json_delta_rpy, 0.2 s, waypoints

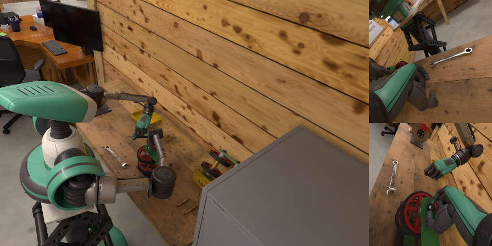R 433 124 175, -1 -1 -100, 31 95 -1, 5, tips 16 32 106, 18 61 107, 7 44 66, -10 41 59, -21 40 53. L 456 318 122, 0 1 -100, 81 58 0, 17, tips 17 -24 107, 17 -70 108, 7 -43 74, -10 -40 66, -21 -39 60. Base. Camera 6 -877 1218, 42 67 -62, 87 -49 7

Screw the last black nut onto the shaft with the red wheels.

{"right": {"position": {"x": -1.9, "y": -0.7, "z": 0.2}, "rotation": {"roll": -0.2, "pitch": -0.3, "yaw": -22.0}, "grip": 0.00, "thumb": {"thumb_x": 2.0, "thumb_y": 4.5, "thumb_z": -2.0}, "index": {"index_x": 1.0, "index_y": -5.5, "index_z": -2.0}, "middle": {"middle_x": 0.0, "middle_y": 0.0, "middle_z": -2.0}, "ring": {"ring_x": 0.0, "ring_y": 1.1, "ring_z": -2.2}, "little": {"little_x": 0.0, "little_y": 0.9, "little_z": -1.4}}, "left": {"position": {"x": -0.4, "y": 0.1, "z": 0.3}, "thumb": {"thumb_x": -0.1, "thumb_y": -0.1, "thumb_z": 0.0}, "index": {"index_x": -0.1, "index_y": 0.3, "index_z": -0.5}, "middle": {"middle_x": 0.0, "middle_y": -0.8, "middle_z": -0.7}, "ring": {"ring_x": -0.1, "ring_y": -0.5, "ring_z": -0.6}, "little": {"little_x": 0.1, "little_y": -0.1, "little_z": -0.6}}, "base": {"forward": 0.0, "left": -0.1, "turn_left": 0.0}}
